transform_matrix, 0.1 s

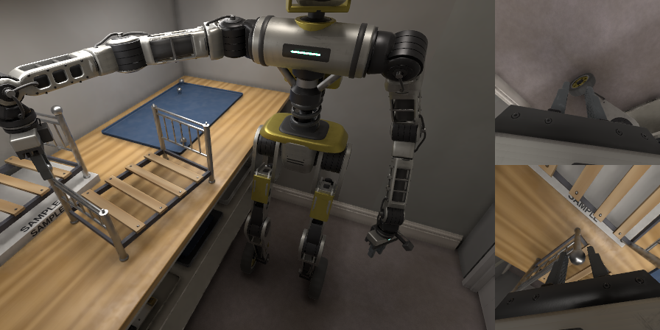R 521 -524 994, 0 0 -100, -57 -82 0, 37. L 49 350 513, 0 0 -100, 71 -71 0, 30. Base. Camera 826 142 1430, -73 -30 -62, -39 92 0
right matrix: 0.820 -0.573 0.002 0.521 -0.573 -0.820 -0.001 -0.524 0.003 0.000 -1.000 0.994; gripper: 0.037
left matrix: 0.708 0.706 0.001 0.049 0.706 -0.708 0.000 0.350 0.001 0.000 -1.000 0.513; gripper: 0.030
base: 0.000 0.000 0.000

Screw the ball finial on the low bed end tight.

right matrix: 0.818 -0.575 0.002 0.521 -0.575 -0.818 -0.001 -0.524 0.003 0.000 -1.000 0.994; gripper: 0.018
